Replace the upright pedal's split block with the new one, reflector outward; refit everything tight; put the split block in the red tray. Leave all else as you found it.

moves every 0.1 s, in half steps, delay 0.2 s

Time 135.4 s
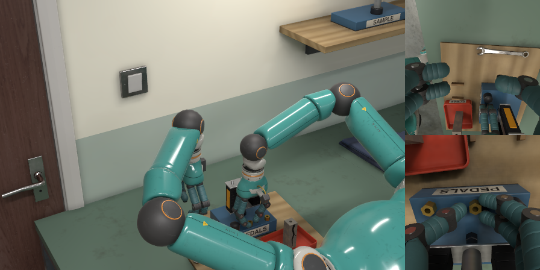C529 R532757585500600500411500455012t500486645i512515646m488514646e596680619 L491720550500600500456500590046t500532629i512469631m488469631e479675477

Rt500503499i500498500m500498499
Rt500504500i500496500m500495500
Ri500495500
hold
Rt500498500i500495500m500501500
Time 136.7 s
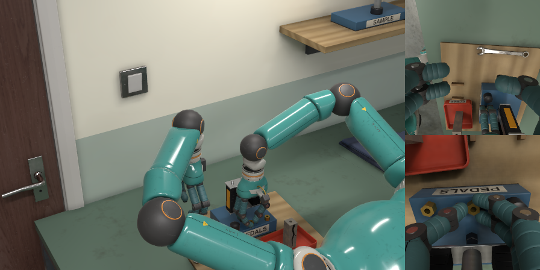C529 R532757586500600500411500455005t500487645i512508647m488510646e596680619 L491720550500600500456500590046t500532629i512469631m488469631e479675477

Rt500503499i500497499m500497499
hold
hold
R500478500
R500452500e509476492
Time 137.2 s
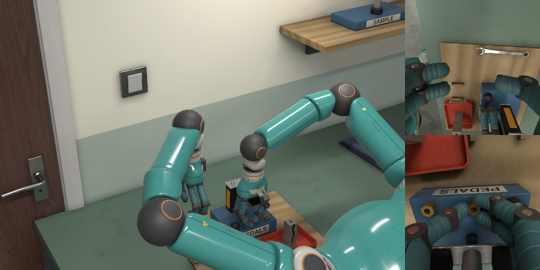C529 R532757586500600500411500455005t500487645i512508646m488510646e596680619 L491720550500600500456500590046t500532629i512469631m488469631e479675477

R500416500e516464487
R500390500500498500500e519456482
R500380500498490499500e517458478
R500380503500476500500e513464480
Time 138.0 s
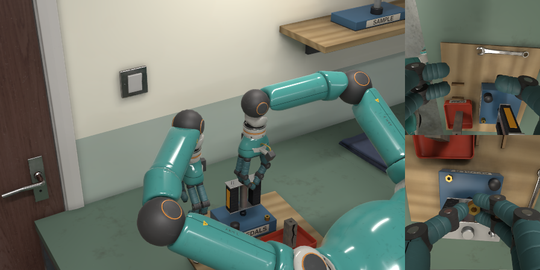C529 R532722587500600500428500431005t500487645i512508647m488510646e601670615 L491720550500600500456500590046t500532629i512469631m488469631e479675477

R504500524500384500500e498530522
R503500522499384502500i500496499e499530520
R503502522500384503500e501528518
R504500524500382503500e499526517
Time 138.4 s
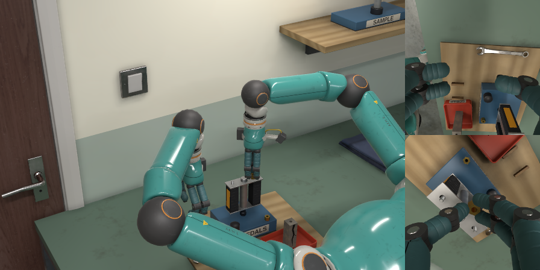C529 R533721592500600500502500400004t500488645i512508646m488510646e601676620 L491720550500600500456500590046t500532629i512469631m488469631e479675477

R504500524502382501500e500524516
R503500525500384500500e497524513
R501500524500386500500e500524513
R503502522500392500500e498524512
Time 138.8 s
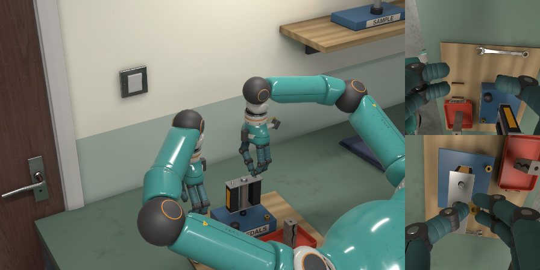C529 R534721597500600500577500436004t500488645i512508647m488510646e601681623 L491720550500600500456500590046t500532629i512469631m488469631e479675477

R503512515500418500500e503522512
R503518510500448503500
R500512503500474503500t500504499i500497499
R499506502500492500500t500503499m500498499
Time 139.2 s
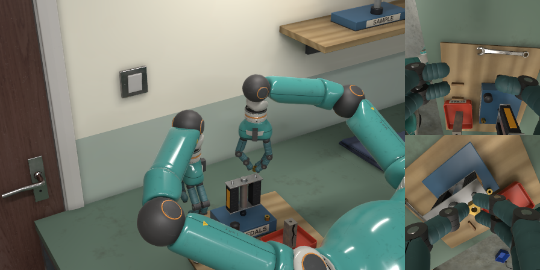C529 R534723602500600500600500502004t500488645i512508647m488510646e601686626 L491720550500600500456500590046t500532629i512469631m488469631e479675477

hold
hold
R504506501500500500500
R506512502
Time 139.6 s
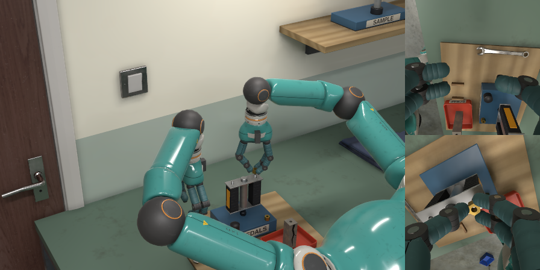C529 R534723602500600500600500506004t500488645i512508647m488510646e601686626 L491720550500600500456500590046t500532629i512469631m488469631e479675477

R503516502
R500514500
R500510500
hold
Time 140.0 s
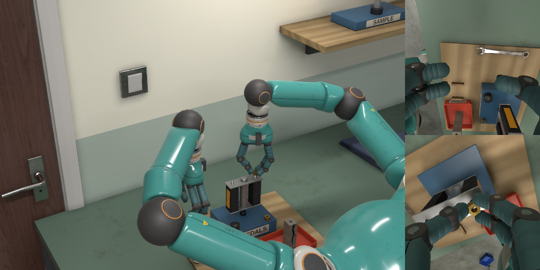C529 R535726602500600500600500506004t500488645i512508647m488510646e602688627 L491720550500600500456500590046t500532629i512469631m488469631e479675477

L500500500
Rt500505498m500497499
R502500504500502500500t500507497i500496498m500496499
R502500504500520500500t500508497i500495498m500495499
R502500504500542500500
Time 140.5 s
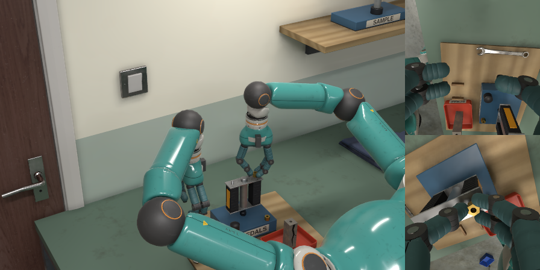C529 R535726602500600500600500506004t500487645i512507646m488509646e602688627 L491720550500600500456500590046t500532629i512469631m488469631e479675477

R502500504501576498500t500508497m500495498e508484496
R502500504500604497500
R503500502500620497500e509480495
R505500504501622498500t500508497
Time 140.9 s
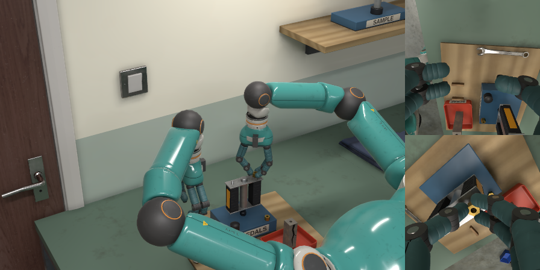C529 R535726602500600500594500466003t500488645i512506646m488509646e603686626 L491720550500600500456500590046t500532629i512469631m488469631e479675477

R503500502501620498500e515476494
R503500502500620500500
R503500502500622500500e512474492
R504500501501622498500m500493497
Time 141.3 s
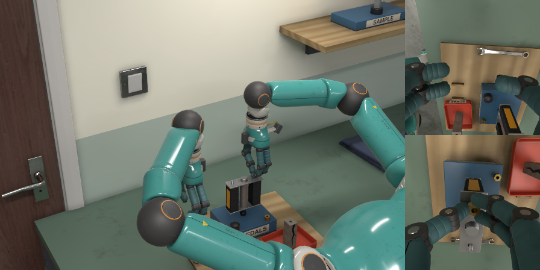C529 R535726602500600500524500403003t500488645i512507646m488510646e605681625 L491720550500600500456500590046t500532629i512469631m488469631e479675477

R504500501500622497500
R503500500498622499500e509476489
R503500500500622500500
R501500498501620498500
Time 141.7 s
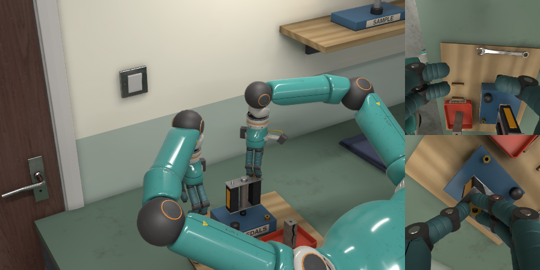C529 R535726602500600500440500420002t500489645i512507646m488510646e607676623 L491720550500600500456500590046t500532629i512469631m488469631e479675477

R500500500501622498500e505474484
R500500500501622498500
R500500500500620500500e507472482
R499500502500620500500
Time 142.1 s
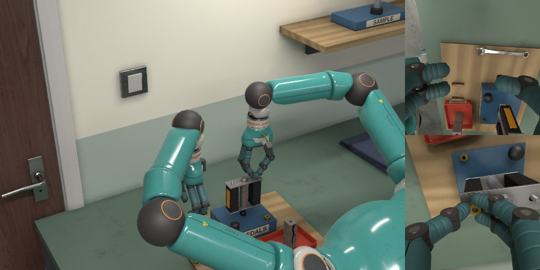C529 R536726602500600500400500495002t500489645i512507646m488510646e608671620 L491720550500600500456500590046t500532629i512469631m488469631e479676477

R499500502501622498500e503472480
R499500502500622497500
R498500503500622500500e503472477
R499500504500620500500
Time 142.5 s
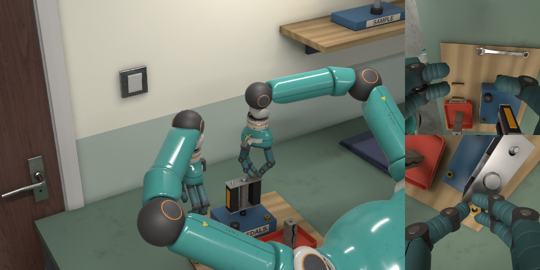C529 R535726601500600500425500566002t500489645i512507646m488509646e608666616 L491720550500600500456500590046t500532629i512469631m488469631e479675477

R500500503501618498500e502488488
R499500504501618498500e498500499
R499500504501616498500
R499500504500614500500e500500500
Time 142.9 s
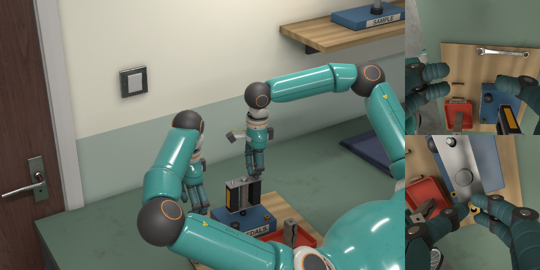C529 R535727601500600500502500600002t500488645i512506646m488508646e608663613 L491720550500600500456500590046t500532629i512469631m488469631e479675477

R500500503500598500500e500512513
R502500504500576500500
R502500504501544498500
R500500503501518498500
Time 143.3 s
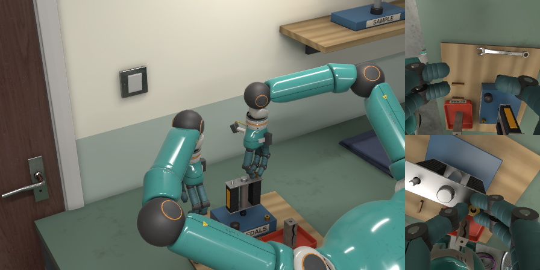C529 R535727602500600500569500572002t500487645i512506646m488508645e608664614 L491720550500600500456500590046t500532629i512469631m488469631e479675477

hold
hold
R500498503t500506498i500498499m500497499
R500496503500498500500t500501500i500499500m500499500
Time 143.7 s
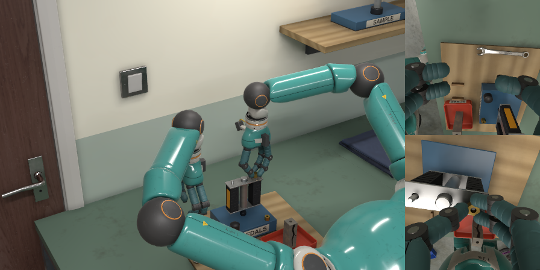C529 R535727602500600500579500562002t500487645i512506646m488508645e608663614 L491720550500600500456500590046t500532629i512469631m488469631e479675477

R502494501500484500500t500499500i500501500m500501500
R501494498500464500500t500498500i500503500m500503500
R501494498499430502500t500497500i500504500m500504500
R502494497499402502500t500497500i500504500m500505500
R501498498499390502500i500503500m500503500e498524519
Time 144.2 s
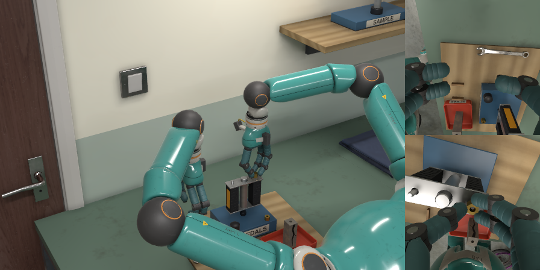C529 R535726602500600500566500575007t500485646i512508646m488510646e608665615 L491720550500600500456500590046t500532629i512469631m488469631e479675477

R503500500502388501500t500500499
R503500500502386501500e498522516
R502500501499386502500
R502500501499388502500e496522515
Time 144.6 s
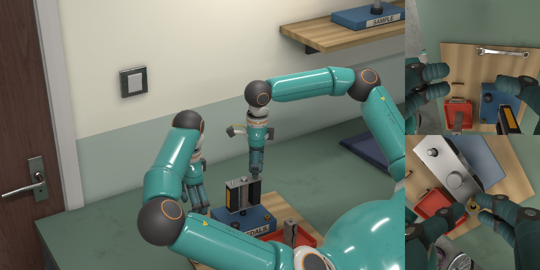C529 R535725601500600500481500598012t500483645i512512646m488514646e608670619 L491720550500600500456500590046t500532629i512469631m488469631e479675477

R502500501500388500500i500502500
R502500501500388500500t500499500i500503500m500501500e494520511
R502502501500386500500i500503500
R502500501499386502500
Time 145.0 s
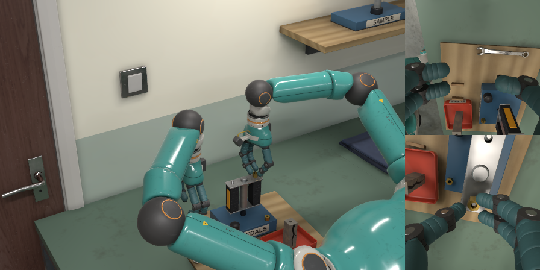C529 R536725602500600500415500552013t500483645i512513647m488514646e607675622 L491720550500600500456500590046t500532629i512469631m488469631e479675477

R500500500499386502500m500501500e497520510
R499500502499388502500i500501500
R499500502502386501500m500501500
R498500503502386501500i500501500e492520507
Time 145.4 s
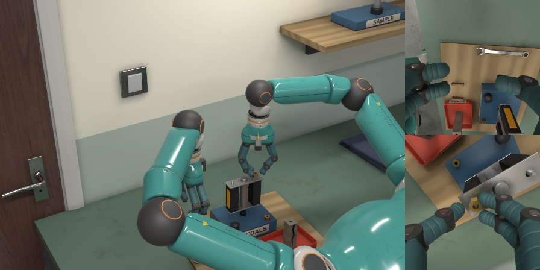C529 R536725602500600500402500482015t500483645i512515647m488515646e605680625 L491720550500600500456500590046t500532629i512469631m488469631e479675477

R499500502500388500500
R499500502500388500500m500501500e493516505
R497500500499386502500
R497500500499386502500m500501501
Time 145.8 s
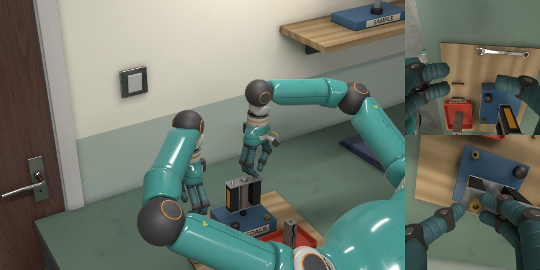C529 R536725602500600500456500410016t500483645i512516647m488515646e604684626 L491720550500600500456500590046t500532629i512469631m488469631e479675477

R498502499500386500500e497506500
R497500500502388501500e502492497
R498498499500388503500
R498500499499386502500e502502501
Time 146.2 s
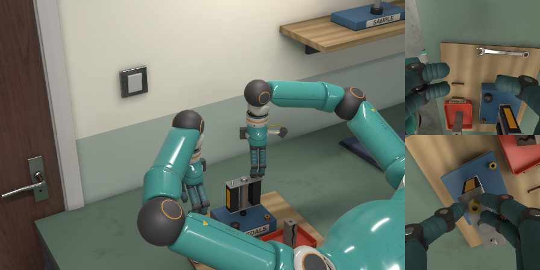C529 R535725602501600500527500404017t500483645i512516647m488517647e603686626 L491720550500600500456500590046t500532629i512469631m488469631e479675477

R498506499500390500500t500503501i500496500m500495500e501496498
R497506500502412501500t500504501i500495500m500494500
R498512499500438500500t500504500i500495500
R498508499500468500500t500506500i500495500m500494500
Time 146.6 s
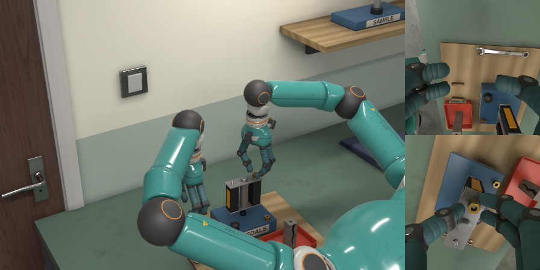C529 R535726602500600500591500458012t500485646i512514647m488514647e602687627 L491720550500600500456500590046t500532629i512469631m488469631e479675477

Rt500506500i500495500m500499500
Rt500503500i500495500
Ri500499500m500497499
R502502501t500505498i500497499m500494498
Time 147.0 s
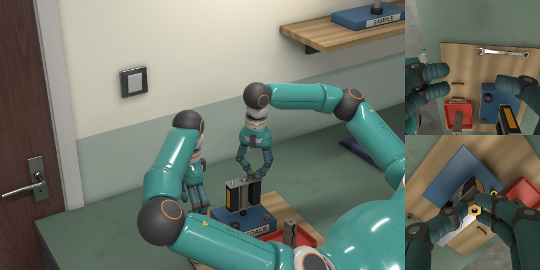C529 R534727602500600500596500471005t500488646i512509647m488511647e601688627 L491720550500600500456500590046t500532629i512469631m488469631e479675477

Rt500508496i500495497m500492497
hold
R500502500500502500500t500509497
R502500501500518500500t500509497m500493498
R502500501500542500500e507488498
R500500503500574500500t500509496i500495498m500492497
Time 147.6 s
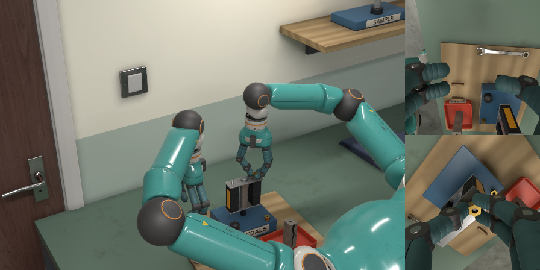C529 R534727602500600500593500462003t500489646i512508646m488510647e602688627 L491720550500600500456500590046t500532629i512469631m488469631e479675477

R503500502498600499500t500510496
R503500502498614499500i500494498m500491497e511480496
R503500502501618498500
R504500501501618498500
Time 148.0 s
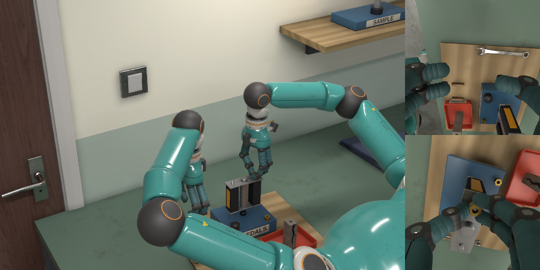C529 R535727602500600499553500415002t500490646i512508646m488510647e603685626 L491720550500600500456500590046t500532629i512469631m488469631e479675477

R504502501500616500500e512478494
R504502501498616499500
R504500501500618497500
R503500500500618497500e509476489
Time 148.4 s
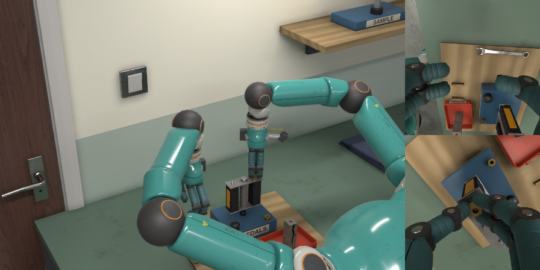C529 R535727603500600500471500404002t500490646i512509646m488510648e606680625 L491720550500600500456500590046t500532629i512469631m488469631e479675477

R504502498501618498500
R504500498501616498500
R501500498501616498500e507476488
R501502498500618500500
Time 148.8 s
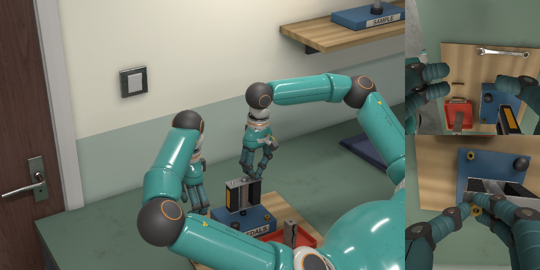C529 R536727602500600500405500470002t500490646i512509647m488510648e607676623 L491720550500600500456500590046t500532629i512469631m488469631e479675477

R500502497500618500500e507474485
R500502497498618499500
R498502499500618497500e503472480
R498502499500618497500
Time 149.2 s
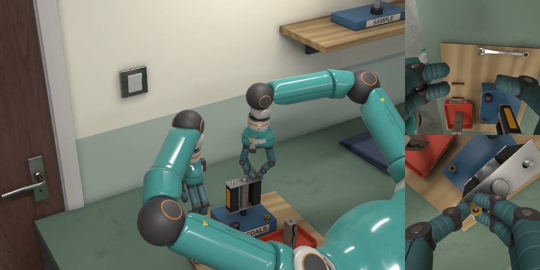C529 R536727601500600500415500553002t500490646i512509647m488510647e608670620 L491720550500600500456500590046t500532629i512469631m488469631e479675477

R498502499501616498500
R498502499500616500500
R497502500500616500500e499494494
R497502500500618497500e497504500
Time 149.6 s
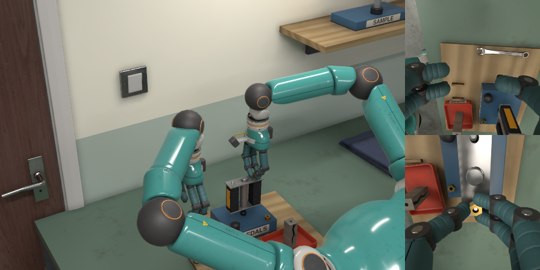C529 R535727601500600500474500597002t500490646i512509647m488510647e608665616 L491720550500600500456500590046t500532629i512469631m488469631e479675477

R499502502500618497500e496506502
R499502502500618500500
R499502502500614500500
R499502502501592498500
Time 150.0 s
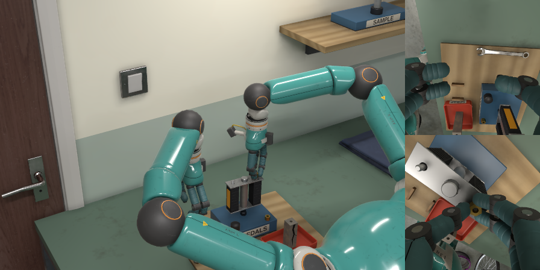C529 R535727601500600500556500583002t500490646i512508646m488510647e608665615 L491720550500600500456500590046t500532629i512469631m488469631e479675477

R499502502500568497500
R499502502500536500500
hold
R500502500500502500500
